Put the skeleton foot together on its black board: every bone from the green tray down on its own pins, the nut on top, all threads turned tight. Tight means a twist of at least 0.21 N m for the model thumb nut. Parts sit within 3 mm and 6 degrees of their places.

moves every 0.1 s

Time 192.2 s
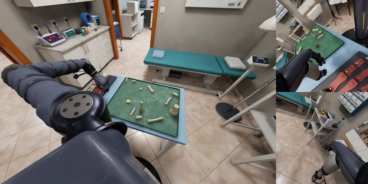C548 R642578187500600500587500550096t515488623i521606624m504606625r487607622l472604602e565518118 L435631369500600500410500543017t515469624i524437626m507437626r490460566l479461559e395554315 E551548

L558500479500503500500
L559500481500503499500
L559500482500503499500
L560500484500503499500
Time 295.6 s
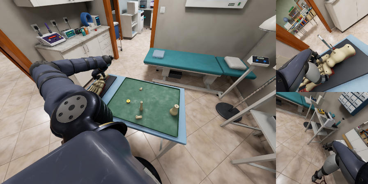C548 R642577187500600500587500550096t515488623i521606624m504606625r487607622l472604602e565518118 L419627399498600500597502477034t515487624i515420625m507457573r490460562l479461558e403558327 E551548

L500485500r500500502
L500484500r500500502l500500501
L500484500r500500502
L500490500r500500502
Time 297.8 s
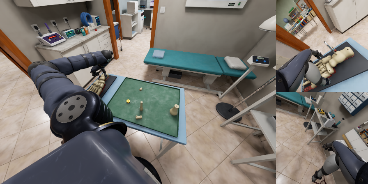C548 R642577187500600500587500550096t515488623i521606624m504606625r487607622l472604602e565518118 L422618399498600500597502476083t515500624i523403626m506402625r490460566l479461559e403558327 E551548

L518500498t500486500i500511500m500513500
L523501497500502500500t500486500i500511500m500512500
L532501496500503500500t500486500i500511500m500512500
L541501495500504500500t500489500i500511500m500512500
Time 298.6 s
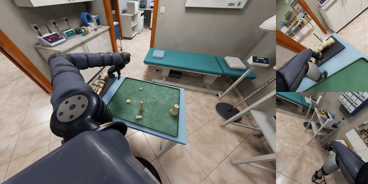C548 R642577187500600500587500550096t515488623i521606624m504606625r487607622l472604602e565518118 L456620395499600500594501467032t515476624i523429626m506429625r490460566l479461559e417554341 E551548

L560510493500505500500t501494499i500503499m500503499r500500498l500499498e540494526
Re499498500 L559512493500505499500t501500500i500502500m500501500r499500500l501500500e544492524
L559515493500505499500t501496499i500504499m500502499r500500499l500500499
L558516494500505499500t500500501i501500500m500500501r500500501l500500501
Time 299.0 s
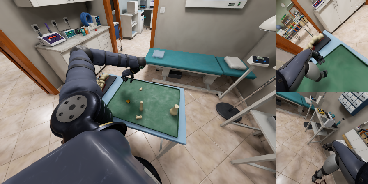C548 R642577187500600500587500550096t515488623i521606624m504606625r487607622l472604602e565518119 L482625392499600501592501460026t516473624i523432625m506431625r490460565l479461559e436552352 E551548

L556517493499505499500t499502500r500500501l500500501
L551516494500504499500
L535518496500503499500
L518518498
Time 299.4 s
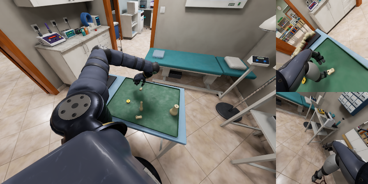C548 R642578187500600500587500550096t515488623i521606624m504606625r487607622l472604602e564518119 L503633390499600500589501454029t515475624i524432625m506431626r490460566l479461560e455554357 E551548

L506512499
hold
hold
R500500499 L500499500
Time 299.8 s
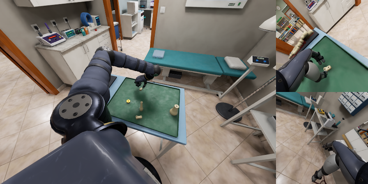C548 R642577187500600500587500550096t515488623i521606624m504606625r487607622l472604602e565518119 L505636390500600500589500454029t515475624i524432625m506431626r490460566l479461560e458555357 E551548

hold
hold
hold
L499499501
R500500501
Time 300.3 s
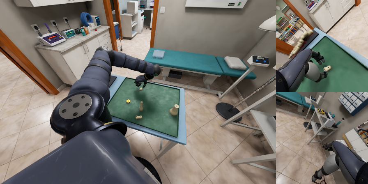C548 R642577187500600500587500550096t515488623i521606624m504606625r487607622l472604602e565518119 L505636390500600500589500454029t515475624i524432625m506431626r490460566l479461560e457555357 E551548

hold
R500500500
hold
L499504500
L499509499
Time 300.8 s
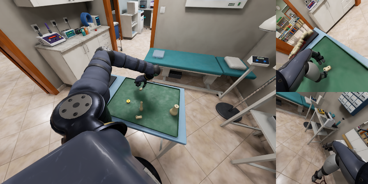C548 R642577187500600500587500550096t515488623i521606624m504606625r487607622l472604602e565518119 L504637390500600500589500454029t515475624i524432625m506431626r490460566l479461560e457556357 E551548

L500512499e506501501
L501513500
L501511500
L500510500
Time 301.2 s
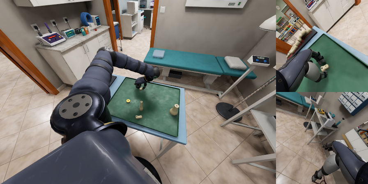C548 R642577187500600500587500550096t515488623i521606624m504606625r487607622l472604602e564518119 L505641390500600500589500454029t515475624i524432625m506431626r490460566l479461560e459556357 E551548

L499507500
hold
hold
L500500500
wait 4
L501500500
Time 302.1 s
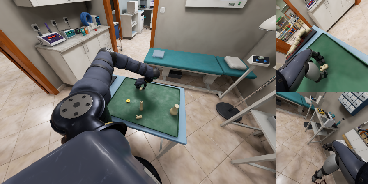C548 R642577187500600500587500550096t515488623i521606624m504606625r487607622l472604602e565518119 L504643390500600500589500454029t515475624i524432625m506431626r490460566l479461560e460557357 E551548

hold
hold
hold
Lt500496501i499504501m500506500
hold
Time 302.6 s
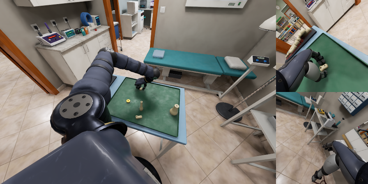C548 R642577187500600500587500550096t515488623i521606624m504606625r487607622l472604602e565518119 L505643390500600500589500454025t515474624i524433626m506434626r490460566l479461560e460557357 E551548

Lt500496500i500505500m500506500
Lt500494500i500507500m500506500
Li500507500m500506500
Lt500495500i500506500m500506500
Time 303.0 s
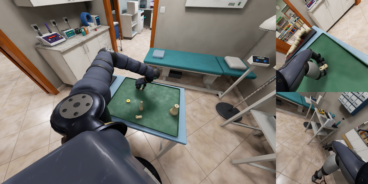C548 R642577187500600500587500550096t515488623i521606624m504606625r487607622l472604602e565518119 L505643390500600500589500454015t515470625i524440626m506440626r490460566l479461560e460557357 E551548

Lt500498499i500502499m500502499
Lt501493498i500503499m500503498r500500499l500500499
Lt501490497i499504498m500503497r500500497l501500497
Lm500504498
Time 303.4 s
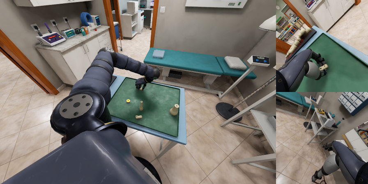C548 R642577187500600500587500550096t515488623i521606624m504606625r487607622l472604602e565518119 L505643390500600500589500454013t515469625i524441626m506441625r490460564l479461558e460557357 E551548

Lr500500497
Lr500500497l501500497
hold
Lr500500497
Lr500499497l500499498
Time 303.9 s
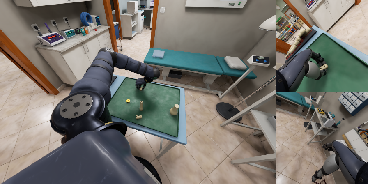C548 R642577187500600500587500550096t515488623i521606624m504606625r487607622l472604602e565518119 L505643390500600500589500454013t515469624i524441625m507441625r490460561l479461555e460557357 E551548

Ll501500501
hold
hold
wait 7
L500495500
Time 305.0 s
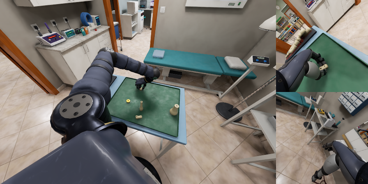C548 R642577187500600500587500550096t515488623i521606624m504606625r487607622l472604602e565518119 L505643390500600500589500454013t515469624i524441625m507441625r490459559l480461555e460557357 E551548

L499489500
L498486499500502500500
L496486499500504500500
L491490499500509500500
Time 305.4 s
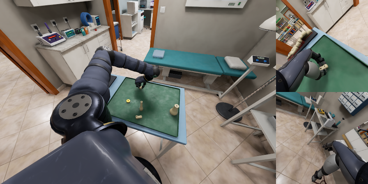C548 R642577187500600500587500550096t515488623i521606624m504606625r487607622l472604602e565518119 L504637389500600500588500452013t515469624i524441625m507441625r490459559l480461555e457555357 E551548

L484495498500514500500
L477497496500520500500
L472498495500525500500
L470498495499527500500e451497484
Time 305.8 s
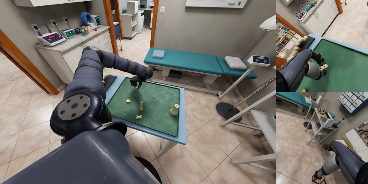C548 R642577187500600500587500550096t515488623i521606624m504606625r487607622l472604602e565518118 L495636388500600500571500429013t515469624i524441625m507441625r490459559l480461555e442554354 E551548

L471498495499528500500
L472498494500528500500
L471498494500527500500
L470498494500527500500
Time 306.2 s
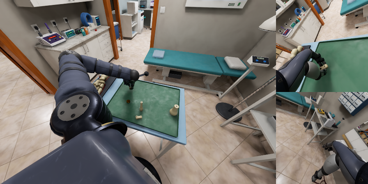C548 R642578187500600500587500550096t515488623i521606624m504606625r487607622l472604602e565518119 L483636386499600499536499407013t515469624i524441625m507441625r490459559l480461555e420555343 E551548

L470498494500527500500
L470498493500528500500e455507455
L470498492500528499500e459507452
L471499490499527499500
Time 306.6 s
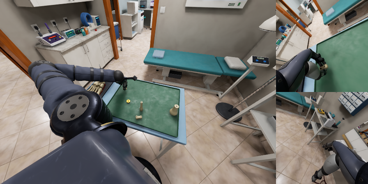C548 R642578187500600500587500550096t515488623i521606624m504606625r487607622l472604602e565518119 L471635383499600499501499400013t515469624i524441625m507441625r490459559l480461555e401558324 E551548

L470499489499527500500
L470498489500528500500
L471498488500528500500
L475498488500525500500
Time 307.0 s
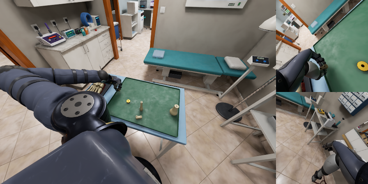C548 R642577187500600500587500550096t515488623i521606624m504606625r487607622l472604602e565518119 L457634377499600499456498410013t515469624i524441625m507441625r490459559l480461555e392551309 E551548

L478498489500522500500e499470491
L480498491500519500500e501473494
L481499492500517500500e499485492
L483499491500516500500e494501485
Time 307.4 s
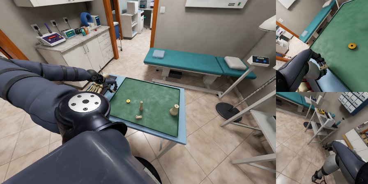C548 R642577187500600500587500550096t515488623i521606624m504606625r487607622l472604602e565518119 L448633373498600499432498426013t515469624i524441625m507441625r490459559l480461555e391540305 E551548

L484498490500516500500e490515479
L480499487500520500500e489525475
L476499483500525500500e490529473
L473499480500528500500e492528474
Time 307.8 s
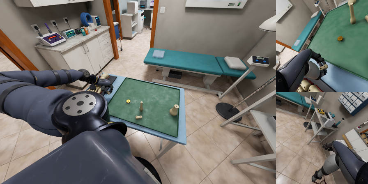C548 R642578187500600500587500550096t515488623i521606624m504606625r487607622l472604602e565518119 L441633369498600500417498445013t515469624i524441625m507441625r490459559l480461555e387549294 E551548

L472498480500528500500
L472498479499528500500
L472498479499529501500
L471498479500529501500
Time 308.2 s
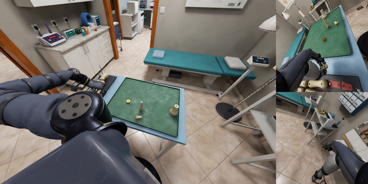C548 R642577187500600500587500550096t515488623i521606624m504606625r487607622l472604602e565518119 L428632359499600501401499488013t515469624i524441625m507441625r490459559l480461555e386556288 E551548

L471498479500528501500
L472498480499527501500
L473499481499526501500
L479506486499520501500
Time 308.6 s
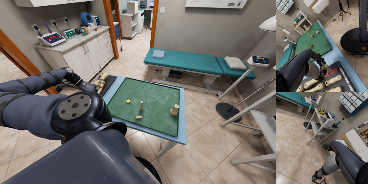C548 R642577187500600500587500550096t515488623i521606624m504606625r487607622l472604602e565518119 L416631350500600502404499527013t515469624i524441625m507441625r490459559l480461555e385557287 E551548

L487515492499512501500
L494514497500506501500
L498507499
hold
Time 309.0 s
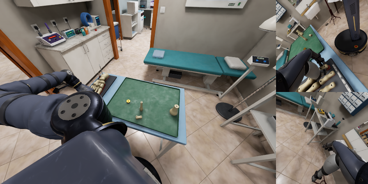C548 R642577187500600500587500550096t515488623i521606624m504606625r487607622l472604602e565518118 L413636348499600502408499538013t515469624i524441625m507441625r490459559l480461555e386558288 E551548

L500500499
hold
hold
L500502500
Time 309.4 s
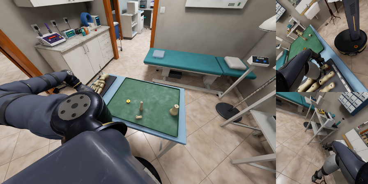C548 R642577187500600500587500550096t515488623i521606624m504606625r487607622l472604602e565518119 L413636348499600502408498538013t515469624i524441625m507441625r490459559l480461555e386558288 E551548

L500504500
L500505500
L500504500
L500504500
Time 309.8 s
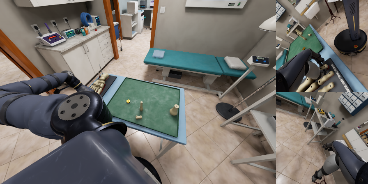C548 R642577187500600500587500550096t515488623i521606624m504606625r487607622l472604602e565518119 L413638348499600502408498538013t515469624i524441625m507441625r490459559l480461555e386559288 E551548

L500503500
L500502500
hold
hold
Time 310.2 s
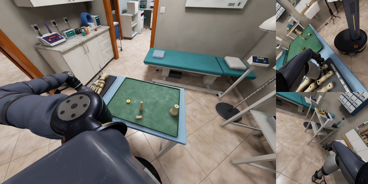C548 R642577187500600500587500550096t515488623i521606624m504606625r487607622l472604602e565518119 L413639348499600502408498538013t515469624i524441625m507441625r490459559l480461555e386559289 E551548

hold
L500501500t500496499i500502499m500502499l500500501
L500503500t500501500i500501500m500501500l500500501
Lt500502500i500498500m500498500l501500500
Lt500502500i500497500m500497500l501500500
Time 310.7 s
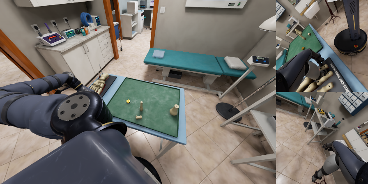C548 R642577187500600500587500550096t515488623i521606624m504606625r487607622l472604602e565518119 L413640348499600502408498538016t515471625i524440625m507439626r490459559l479461555e386559289 E551548

Lt500503500i500495500m500496500
L500499500t500504500m500496500
L500494500
L500489500t500504500
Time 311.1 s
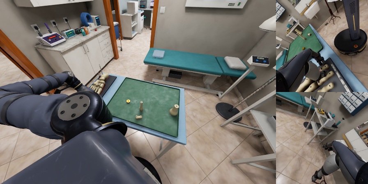C548 R642577187500600500587500550096t515488623i521606624m504606625r487607622l472604602e565518119 L413638348499600502408498538023t515474624i524436625m507435626r490459559l480461555e386559289 E551548

L500486500t500501500i500498500m500498500r500500501l500500501
L500485500t500499500m500499500r500501504l500500502
L500480499
L500476500t500498500r500500504l500500502
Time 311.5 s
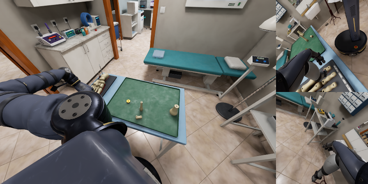C548 R642577187500600500587500550096t515488623i521606624m504606625r487607622l472604602e565518119 L413632348499600502408498538025t515474624i524434625m507434626r491460562l479461557e385556287 E551548

L500475500r500499503l500500502
L500477500r500500503
L500486500
Ll500500501
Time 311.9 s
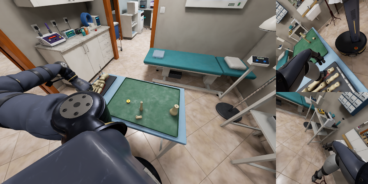C548 R642578187500600500587500550096t515488623i521606624m504606625r487607622l472604602e565518119 L413622348499600502408498538024t515472624i524434625m507434626r491460565l479461559e385553285 E551548

hold
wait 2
L501500500
B500500495
B500500486
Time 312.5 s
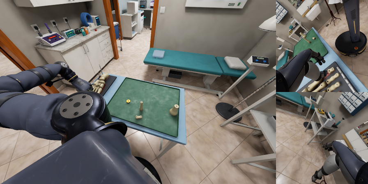C548 R642577187500600500587500550096t515488623i521606624m504606625r487607622l472604602e565518119 L413623348499600502408498538024t515472624i524434625m507434626r491460566l479461560e385553285 E551548

B500500473
R500500498 L501500501 B500500462
B500500453
B500500445
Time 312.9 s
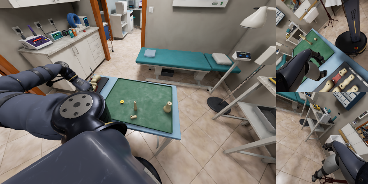C548 R642577187500600500587500550096t515488623i521606624m504606625r487607622l472604602e564518118 L413623348499600502408498538024t515472624i524434625m507434626r491460566l479461560e385553286 E551548

B500500437
R499500499 B500500431
L501499500 B500500426
B500500422
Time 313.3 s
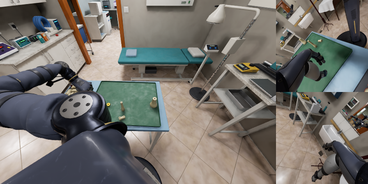C548 R642577186500600500587500550096t515488623i521606624m504606625r487607622l472604602e564518118 L413623348499600502408498538024t515472624i524434625m507434626r491460566l479461560e385553286 E551548

B500500420
B500500420
B500500421
B500500423
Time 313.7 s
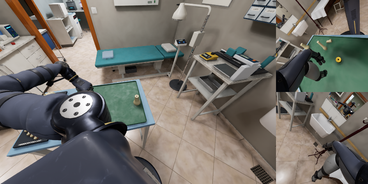C548 R642578187500600500587500550096t515488623i521606624m504606625r487607622l472604602e561518116 L413622348499600502408498538024t515472624i524434625m507434626r491460566l479461560e387553289 E551548

B500500428
B500500433
B500500440
B500500448
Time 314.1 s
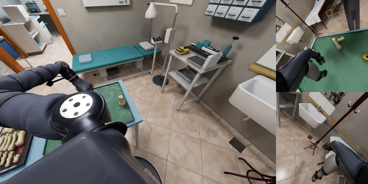C548 R642578187500600500587500550096t515488623i521606624m504606625r487607622l472604602e564518118 L413622348499600502408498538024t515472624i524434625m507434626r491460566l479461560e385553286 E551548

R500500501 L499500500 B500500458
B500500467
R500500501 B499500477
L499501500 B499500488
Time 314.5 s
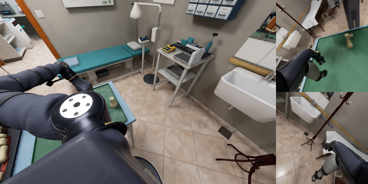C548 R642578187500600500587500550096t515488623i521606624m504606625r487607622l472604602e564518118 L413622348499600502408498538024t515472624i524434625m507434626r491460566l479461560e385553286 E551548

R500500501 L498500499 B497500497
L499500499 B489500501
B477500501
B466500500
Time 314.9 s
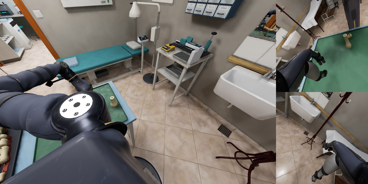C548 R642578187499600500587501550096t515488623i521606624m504606625r487607622l472604602e563517117 L412623347498600502408498538024t515472624i524434625m507434626r491460566l479461560e384552284 E551548

B456500500
B448500500
B441500499
B436500499
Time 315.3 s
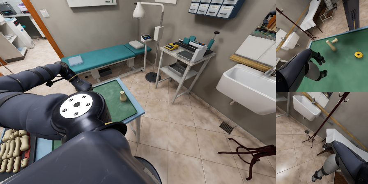C548 R642578187500600500587500550096t515488623i521606624m504606625r487607622l472604602e564518118 L413623348499600502408498538024t515472624i524434625m507434626r491460566l479461560e385553285 E551548

B433500500
B433500500
B434500500
B438500500
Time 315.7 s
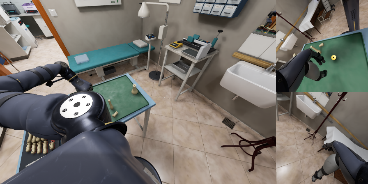C548 R642577187500600500587500550096t515488623i521606624m504606625r487607622l472604602e565518119 L413623348499600502408498538024t515472624i524434625m507434626r491460566l479461560e386553286 E551548

B443500500
B451500500
B460500500
B470500500
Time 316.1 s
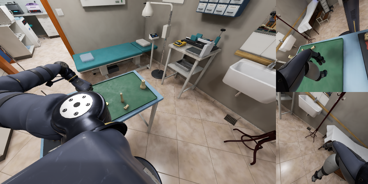C548 R642577187500600501587500550096t515488623i521606624m504606625r487607622l472604602e564518118 L413623348499600502408498538024t515472624i524434625m507434626r491460566l479461560e384553285 E551548

B480500500
hold
B499500506
B501500517
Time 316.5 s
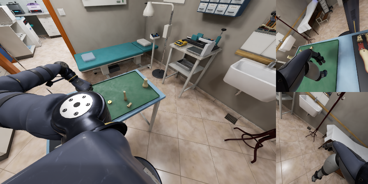C548 R642577187500600501587500550096t515488623i521606624m504606625r487607622l472604602e566518119 L413623348499600503408498538024t515472624i524434625m507434626r491460566l479461560e386553286 E551548

B500500531
R499499500 L498500499 B500500542
R498499500 B500500552
R500500501 L498500499 B500500561
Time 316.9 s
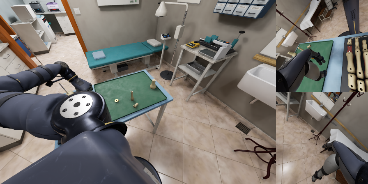C548 R642577187500600500587500550096t515488623i521606624m504606625r487607622l472604602e565518119 L413623348499600502408498538024t515472624i524434625m507434626r491460566l479461560e385553286 E551548

B500500568
R501500501 B500500573
B500500577
R499499501 B500500579
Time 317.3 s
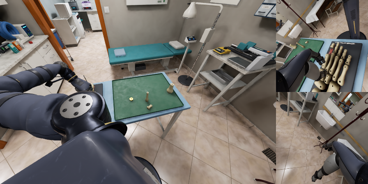C548 R642578188500600500587500550096t515488623i521606624m504606625r487607622l472604602e565518119 L412623347499600502408498538024t515472624i524434625m507434626r491460566l479461560e385553285 E551548

L499500500 B500500578
B500500576
B500500572
R500500499 B500500565
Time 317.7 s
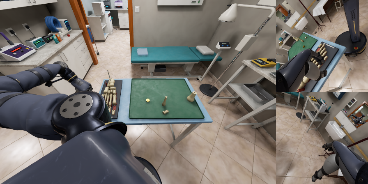C548 R642577188500600500587500550096t515488623i521606624m504606625r487607622l472604602e565518119 L412623347499600502408498538024t515472624i524434625m507434626r491460566l479461560e385553285 E551548

B500500557
R500500499 L501500500 B500500547
B500500537
R500500499 B500500525
